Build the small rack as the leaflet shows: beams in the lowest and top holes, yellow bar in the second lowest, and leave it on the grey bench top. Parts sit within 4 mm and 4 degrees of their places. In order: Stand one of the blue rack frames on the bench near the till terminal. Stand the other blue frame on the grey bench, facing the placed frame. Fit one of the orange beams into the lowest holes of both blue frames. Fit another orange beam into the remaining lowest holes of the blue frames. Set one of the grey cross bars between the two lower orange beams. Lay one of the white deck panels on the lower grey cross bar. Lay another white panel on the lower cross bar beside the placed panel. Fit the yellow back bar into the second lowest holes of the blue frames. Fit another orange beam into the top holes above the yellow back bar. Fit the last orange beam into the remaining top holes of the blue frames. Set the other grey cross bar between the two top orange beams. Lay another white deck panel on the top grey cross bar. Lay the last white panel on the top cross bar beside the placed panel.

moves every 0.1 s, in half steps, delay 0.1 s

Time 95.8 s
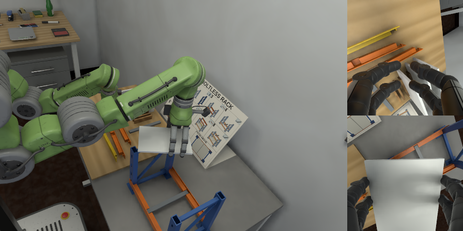C541 R524652385499600495512495401113t519435648i518564648m482564648r482436648e459610354 L454682464491589545485454587013t518515647i518485646m482485646r482515647e390657422

R538576431506458501500 L550488554468472488500
R527592441506462501500 L549488552468474488500
R517602451504468501500 L544488546470476486500
R509604455504474501500 L537490540475478485500
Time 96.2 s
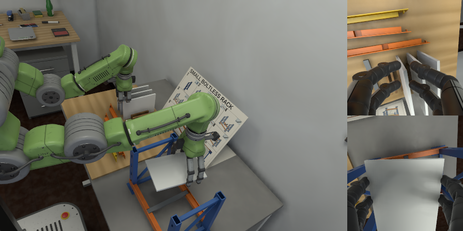C541 R534668370498600500542501409113t519435648i518564648m482564648r482436648e463618347 L465680474491598520464478591013t518515647i518485646m482485646r482515647e405648433

R507598456502486500500 L528494530480482489500
R508588459 L517498521486486490500
R508572467 L508502510489490493500
R506558475 L501504504493494494500
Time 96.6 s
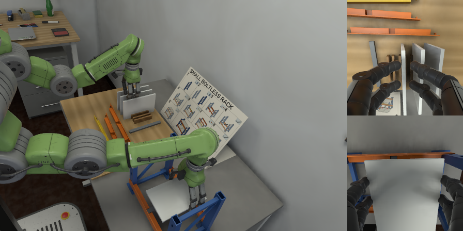C541 R537689361496600501553503415113t519435648i518564648m482564648r482436648e463627343 L472679481497600504450495587013t518515647i518485646m482485646r482515647e411644442

R502542484 L498502501
R500528492 L498500501499498498500
R499512498
hold
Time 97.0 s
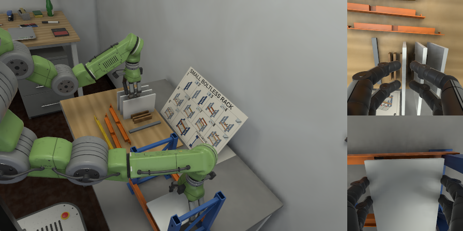C541 R538699357497600501553503415113t519435648i518564648m482564648r482436648e464631342 L473680482500600500447500585013t518515647i518485646m482485646r482515647e411644444

R498498501
hold
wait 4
R496496501
hold
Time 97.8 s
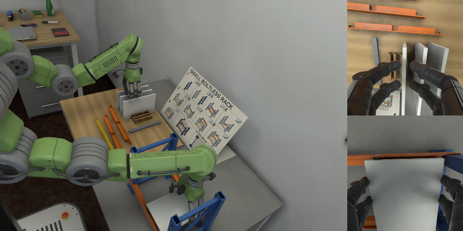C541 R538700357497600501552502415113t519435648i518564648m482564648r482436648e464631342 L473680482500600500447500585013t518515647i518485646m482485646r482515647e411644444

hold
hold
R499506498500498500500
R501514494
R502518492
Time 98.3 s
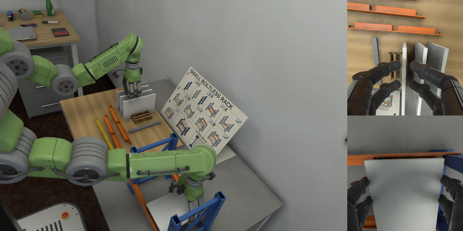C541 R538700357497600501553502415113t519435648i518564648m482564648r482436648e464631342 L473680482500600500447500585013t518515647i518485646m482485646r482515647e411644444

R502516492
R501510494
R502502499
R502502499
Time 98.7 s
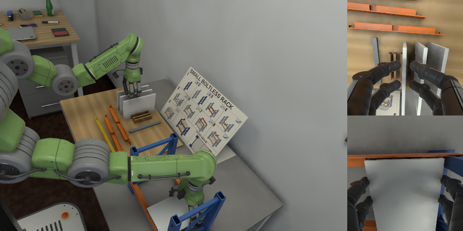C541 R539704355497600501553502415113t519435648i518564648m482564648r482436648e465632341 L473680482500600500447500585013t518515647i518485646m482485646r482515647e411644444

R501506496500500498500
R499506496501500496500
R495504497503500497500
R497500497
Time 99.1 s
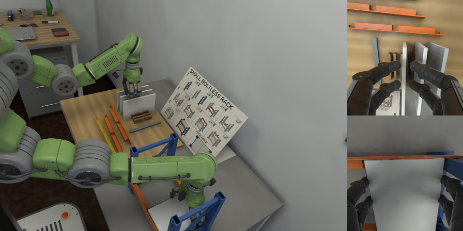C541 R540705355498600501553502415113t519435648i518564648m482564648r482436648e465633341 L473680482500600500447500585013t518515647i518485646m482485646r482515647e411644444

R499498498
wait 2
Rt500514502i500476503m500476503r500525503
Rt500505501i500492502m500492502r500508502
Rt500499500i500501500m500501500r500499500
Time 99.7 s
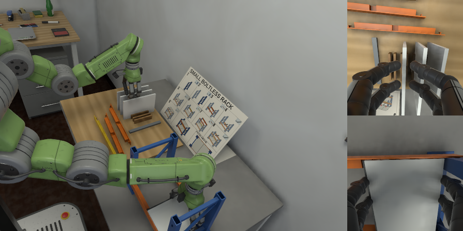C541 R540706355499600502553503415115t519434648i518565648m482565648r482435648e465633341 L473680482500600500447500585013t518515647i518485646m482485646r482515647e411644444

Rt500499500i500501500m500501500r500499500
Rt500499500i500501500m500501500r500499500
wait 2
R498496500
R496494499
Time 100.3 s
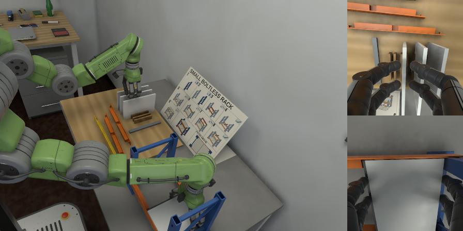C541 R540706355499600502553503415119t519433648i518567648m482567648r482433648e465633341 L473680482500600500447500585013t518515647i518485646m482485646r482515647e411644444

R496488501
R495482503
R491474510r500501500
R488468515t500498500
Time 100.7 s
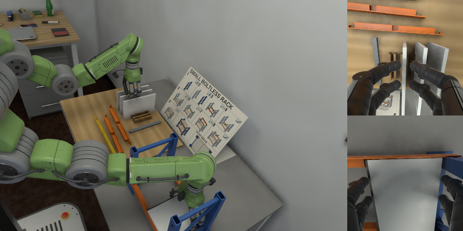C541 R540703355499600502553503415118t519433648i518567648m482567648r482433648e464633341 L473680482500600500447500585013t518515647i518485646m482485646r482515647e411644444

R487462517t500498499i500501499m500501499r500499499
R487462517t500498499i500502499m500502499r500497499
R489468512i500503499m500503499r500497499
R492476506
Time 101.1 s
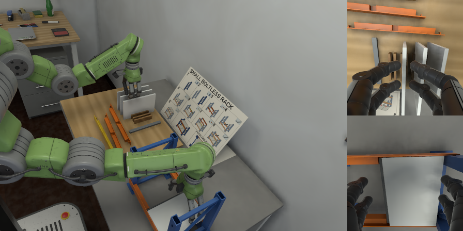C541 R537696358499600502553502415121t519431647i518567647m482567648r482433648e462631342 L473680482500600500447500585013t518515647i518485646m482485646r482515647e411644444

R495486503
Rr500499499
hold
hold
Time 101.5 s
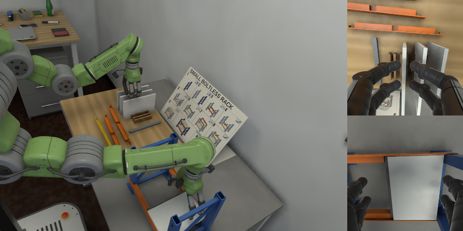C541 R537693359499600502553502415123t519430647i518569647m482569647r482431647e461630342 L473680482500600500447500585013t518515647i518485646m482485646r482515647e411644444

L499510498
L499522498
L499528498
L499528498
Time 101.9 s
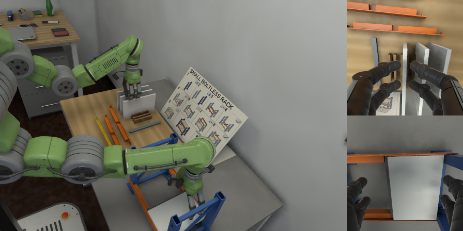C541 R537693359499600502553503415123t519430647i518569647m482569647r482430646e462630342 L473683481500600500447500585013t518515647i518485646m482485646r482515647e411645443

L499526498
L498518500
L498508500
hold
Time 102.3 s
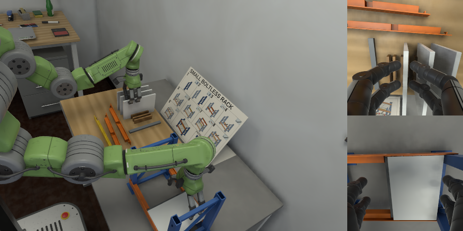C541 R537693359499600502553503415123t519430647i518569647m482569647r482430646e462630342 L473688481500600500447500585013t518515647i518485646m482485646r482515647e410647443

hold
Lt500497500i500502501m500501501r500497500
Lt500494500i500504501m500504501r500495500
Li500505500r500495500
Lt500494500i500506500m500506500r500495500
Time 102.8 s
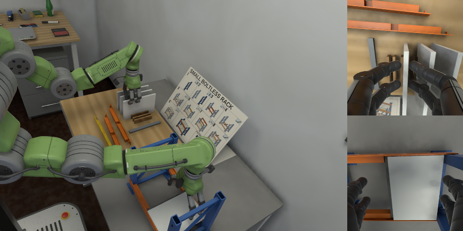C541 R537693359499600502553503415123t519430647i518569647m482569647r482430646e462630342 L473688481500600500447500585010t518512647i518487647m482486647r482513647e410647443

Lt500499500i500502500m500506500r500495500
Lt500495498i500508497m500508497r500493497
L496500499t500486492i500521489m500520489r500480489
Lt500477487i500532480m500531480r500469480
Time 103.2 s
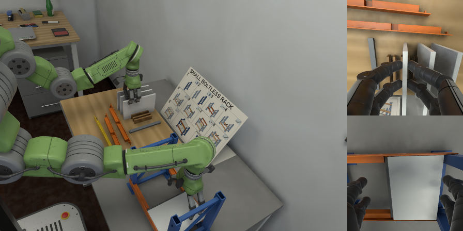C541 R537693359499600502553503415123t519430647i518569647m482569647r482430646e462630342 L473688481500600500447500585004t518510647i518489647m482490647r482510647e410647443

Lt500476486i500534478m500533478r500467478
hold
Lr500468479
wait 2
Rt500496499i500505499m500505499r500496500 L498482500
L498466500
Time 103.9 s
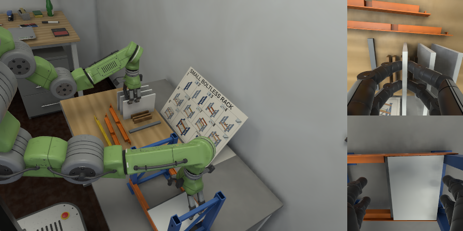C541 R537693359499600502553503415124t519430647i518569647m482570647r482430646e462630342 L473688481500600500447500585001t518508646i518491646m482491646r482508646e410647443

Ri500504500 L498458500502502500500
Rm500501500 L499460498503504503500
L500468494509508504500
L499478487511510505500
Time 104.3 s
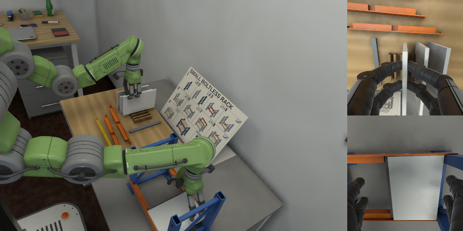C541 R537693359499600502553503415126t519426646i518575647m482574646r482426646e462630342 L473681481499600502449498586001t518508646i518491646m482491646r482508646e411645443

Rt500500501 L501484482513514507500
L502486476516516508500
L502486468522520510500
R498496500 L502486459528526511500
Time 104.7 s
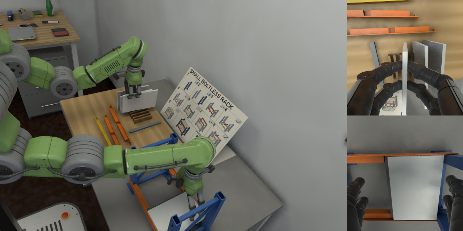C541 R537693359499600502553503415126t519426647i518574647m482574646r482426646e462630342 L474678477494599513459485590001t518508646i518491646m482491646r482508646e413644439

R496480501500504500500 L501488455532530512500
R495458503499508498500 L501490455534530511500
R490432514499514498500 L499494456535532509500
R485412525498520500500 L498496458536532505500
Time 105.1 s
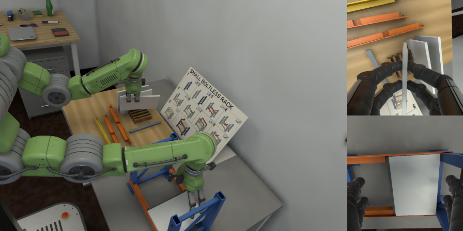C541 R536687360500600502550502413126t519426647i518574647m482574646r482426646e461629342 L475675469492592538481461590001t518508646i518491646m482491646r482508646e411646429

R479398536498526500500 L497498462534530503500
R474394545496530499500 L497500464535530501500
R471400557496534501500 L497504464535530501500
R469408566496540501500 L497504462533530498500
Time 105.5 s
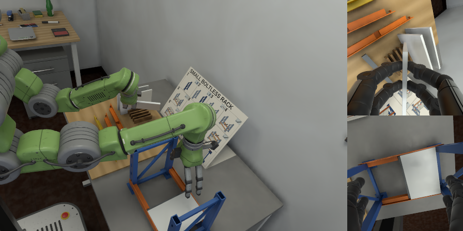C541 R532666368501600500532499405126t519426647i518574647m482574646r482426646e459621345 L475675461501579562502438579001t518508646i518491646m482491646r482508646e404652420

R468426577496542501500 L499504463534530496500
R467446589496544501500 L499504465533530494500
R464470600496546501500 L499506465533530492500
R460488608496546501500 L499508465532528489500
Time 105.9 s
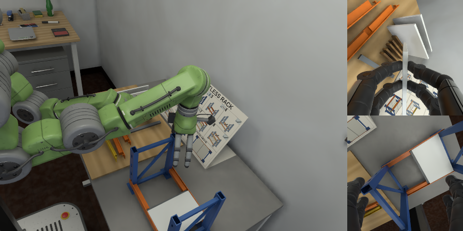C541 R526652385500600496500496400126t519426647i518574647m482574646r482426646e460613352 L476675453519561577515421559001t518508646i518491646m482491646r482508646e392658415

R458504609496546501500e503486554 L499508463532528487500
R456514609498544501500 L499508463530530487500
R453526606498544500500 L500508461529530485500
R452534599498542500500e499506553 L500508461529528485500
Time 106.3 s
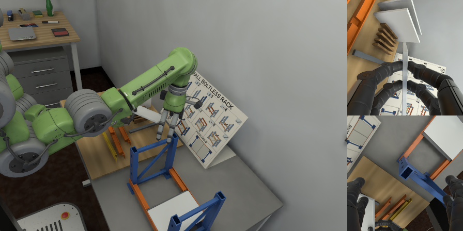C541 R517654408498600493467492406126t519426647i518574647m482574646r482426646e460610364 L477677446540540582518409536001t518508646i518491646m482491646r482508646e380661414

R453542589498538501500 L502508461527526484500
R456544576500534502500 L501508463522524485500
R465546557500528500500 L503508466518520486500
R474542539502522500500 L502506469516516487500
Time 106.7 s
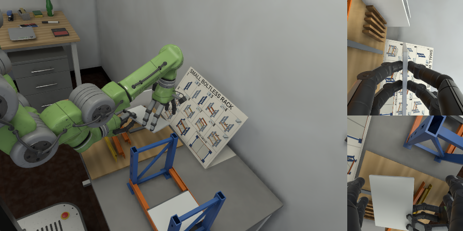C541 R508663426494599491443489418126t519426647i518574647m482574646r482426646e460613375 L478678437558520579513402516001t518508646i518491646m482491646r482508646e371663416

R482534520502516500500 L502504476511512490500
R490526508502512500500 L501502482508508494500
R494514500 L501500490
L499500496500502498500
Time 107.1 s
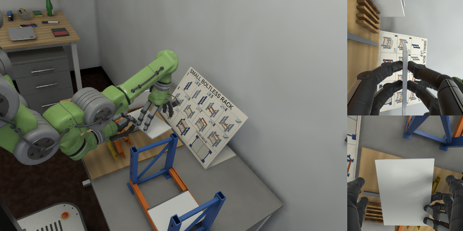C541 R504670431493599492434489425126t519426647i518574647m482574646r482426646e459619378 L479679433565511575508401508001t518508646i518491646m482491646r482508646e369663417

R499498498500500500500
hold
hold
hold
hold
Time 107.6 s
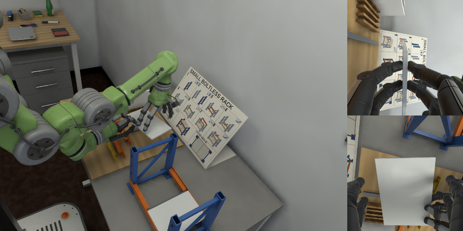C541 R504670431493599492434489425126t519426647i518574647m482574646r482426646e459619378 L479679433566511575508401508001t518508646i518491646m482491646r482508646e368663417

hold
R499500498 L499498498
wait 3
R496512499498500501500 Le500512500
R494524499497500503500
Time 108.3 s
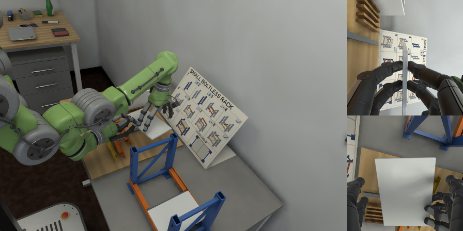C541 R505671431493599492434489425126t519426647i518574647m482574646r482426646e459619378 L479679432566511575508401508001t518508646i518491646m482491646r482508646e368663417

R492532498497500503500 L500498500
R494528499
R495526497
R495520497500500500500
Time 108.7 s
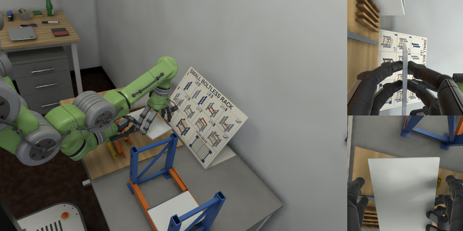C541 R504677431491599490434486426126t519426647i518574647m482574646r482426646e459623378 L480679433566511575508401508001t518508646i518491646m482491646r482508646e368664417

R497512497
hold
hold
hold
Rt500505500i500494500m500494500r500506500
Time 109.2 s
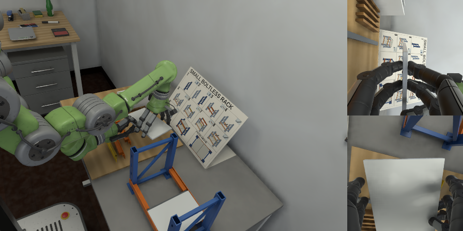C541 R503680430491599490434486426126t519426647i518574647m482574646r482426646e459624378 L480679433566511575508401508001t518508646i518491646m482491646r482508646e368664417

Rt500511500i500488500m500488500r500512500
Rt500511499m500488500r500511500
Rt500507499i500497499m500496500r500501500
Rt500501501i500495502m500494502r500508502
Rt500509504i500480504m500480504r500522504
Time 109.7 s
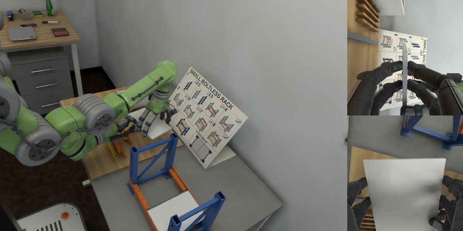C541 R503680430491599490434486426116t519434646i518566646m482566646r482434646e459624378 L479679433566511575508401508001t518508646i518491646m482491646r482508646e368664417

Rt500519505i500467504m500466503r500535503
Rt500522503i500465502m500464502r500537502
Ri500466502m500465502r500537502
Rt500521503
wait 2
L497498497t500488494i500518491m500517491r500482491
Lt500499500i500501500m500501500r500499500
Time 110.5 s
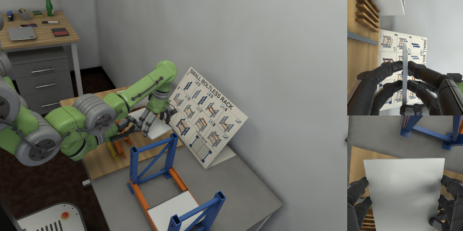C541 R503680430491599490434486426114t519435648i518564648m482564647r482435647e459624378 L479679433566511575508401508001t518508646i518491646m482491646r482508646e368664417

L497498497t500501500i500499500m500499500r500501500
L495498495t500501500i500499500m500499500r500501500
L485498484t500502499i500499499m500499499r500502499
L475496475t500502499i500498499m500499499r500502499
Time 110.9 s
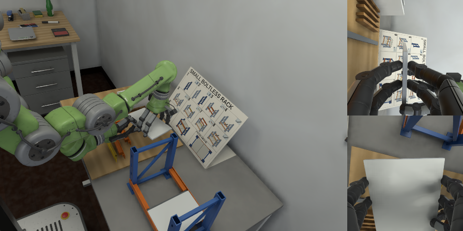C541 R503680430491599490435486426113t519435648i518564648m482564647r482435647e459624378 L479679432566511575508401508006t518511647i518488647m482488647r482511647e368664417

L472492472498500501500t500503499i500497499m500498499r500503499
L471488476495500505500t500503500i500498500m500498500r500503500
L473480491491500510500i500498501m500498501
L472472512486500513500r500502501
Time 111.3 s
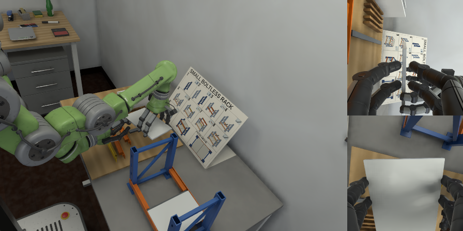C541 R503680430491599490434486426113t519435648i518564648m482564647r482435647e459624378 L473677427565515574510401511012t518514646i518486646m482487646r482513646e366664419

L470462536479498517500t500501501
L467454556474498522500
L470452571471500526500
L472456578470500528500
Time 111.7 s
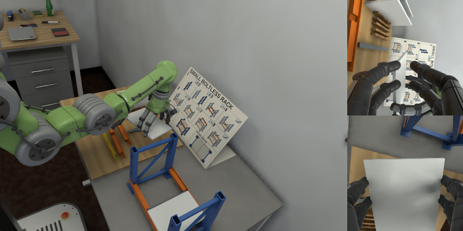C541 R503680430491599490434486426113t519435648i518564648m482564647r482435647e459624378 L467670436561536570524407527014t518515647i518485647m482485647r482515646e360663421

L477462583470500528500
R499494498 L481468584470500528500
R500480492500496500500 L482472586470498528500
R502462482500492500500 L482476586470498528500
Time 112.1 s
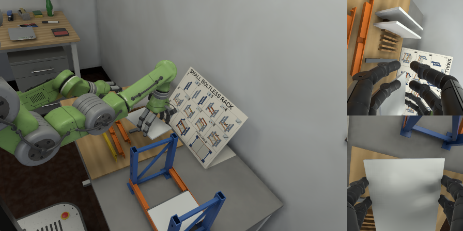C541 R503679430491599490435486426113t519435648i518564648m482564647r482435647e459624378 L462663453552563558542422547014t518515647i518485647m482485647r482515646e361661418

R506434468500484500500 L479480590470500528500
R509412457500474500500 L475482593470500528500
R517406442502464500500 L470486595470500528500
R526414428501458502500 L467488599470500528500
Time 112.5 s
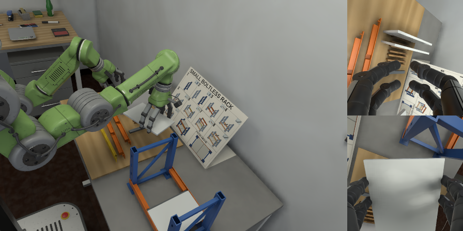C541 R505664423493599489446487417114t519435648i518564648m482564647r482435647e458617375 L457660473537583541555444562014t518515647i518485647m482485647r482515646e377657421

R539430411500454502500 L461492604470500528500
R550448401500450500500 L457494605470500528500
R556466394500448500500 L451496605472500528500
R556480392500450502500e517512459 L445498604475500525500
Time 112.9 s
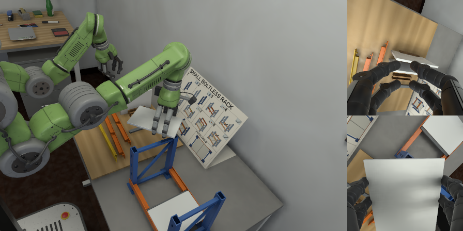C541 R514651405497599489478489403113t519435648i518564648m482564647r482435647e458606365 L449659495519596521564472572014t518515647i518485647m482485647r482515646e390645436

R554496392500450502500 L445500595478500521500
R553512396500450500500 L449500586481500518500
R546530408500452500500 L457498572486500515500
R535546426500458502500 L465498555491500512500
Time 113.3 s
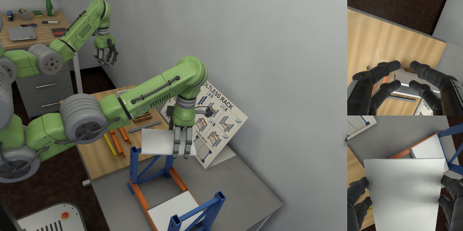C541 R526652383500599489515489402113t519435648i518564648m482564647r482435647e460608355 L437659514505600504566494575014t518515647i518485647m482485647r482515646e394630452

R522566446500464502500 L476500537496500507500
R512580460500468500500 L483498525497500503500
R500600475500470500500 L491498512
R488610489500472500500
